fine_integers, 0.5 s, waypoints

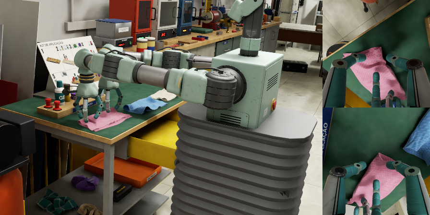R 649 -81 834, -5 0 -100, -100 0 5, 54, tips 0 -35 147, 31 17 147, -31 18 147. L 644 76 833, -4 0 -100, 100 0 -4, 54, tips 0 35 146, 31 -18 146, -30 -17 147. Base. Camera -316 1279 1382, 44 -85 -31, -88 -48 6
64858,-8061,83352,21986,-21971,-530,5441,0,-3507,14652,3051,1743,14658,-3061,1780,14689,64411,7596,83263,-21992,-21967,421,5408,0,3498,14627,3072,-1779,14612,-2993,-1745,14658,0,0,0

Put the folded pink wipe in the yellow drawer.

64866,-8069,81611,21984,-21971,-527,5456,0,-3530,14649,3057,1749,14652,-3069,1785,14683,64380,7642,81553,-21994,-21972,423,5373,0,3521,14627,3084,-1770,14615,-3003,-1740,14656,-10,7,1
